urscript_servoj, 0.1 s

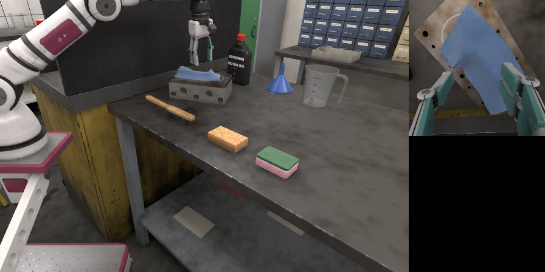R joints 68 50 20 43 -13 83 -89, 673 -597 1021, 8 -5 -100, -57 82 -9, 65. Torso joints 316. Camera -402 -585 1281, 86 -2 -50, -2 -100 1
servoj([1.1788, 0.8714, 0.3416, 0.7560, -0.2268, 1.4528, -1.5581])
rq_move(117)
set_torso([0.316])

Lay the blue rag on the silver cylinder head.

servoj([1.1507, 0.8875, 0.3035, 0.7080, -0.2165, 1.4871, -1.4076])
